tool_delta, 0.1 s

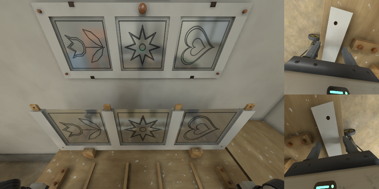R 425 618 86, 0 100 0, 1 0 -100, 70. L -415 617 82, 0 100 0, 0 0 100, 70. Base. Head 0 32. Camera 1379, 0 52 85, 100 0 0

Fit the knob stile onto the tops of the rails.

R500500500500500500460 L500500500500500500460 B500500500
